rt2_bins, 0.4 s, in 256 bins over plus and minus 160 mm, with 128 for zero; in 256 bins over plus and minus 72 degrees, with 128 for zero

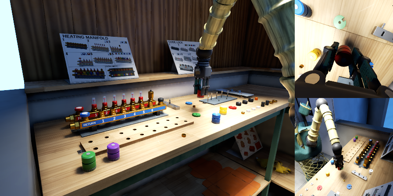R 298 -736 1005, 0 0 -100, 62 -79 0, 37. Base. Camera 555 281 1218, 6 -97 -25, -100 -6 0

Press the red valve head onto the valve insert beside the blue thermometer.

0 185 160 165 128 128 128 193 128 128 128
